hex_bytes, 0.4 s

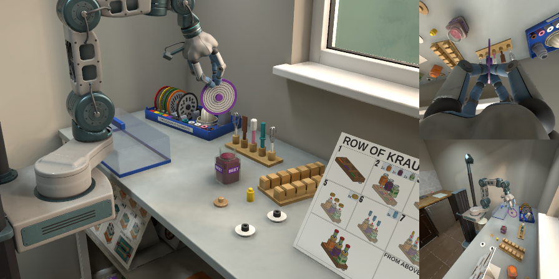R 6 413 1443, 35 93 13, 44 -28 85, 7, tips 0 -13 156, 13 0 156, 0 13 157, -13 0 157. Base. Camera 701, 0 39 92, 100 1 0

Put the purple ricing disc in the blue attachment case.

C1CA477436F78375D6FFF800800800800800800800800800800800800800800800
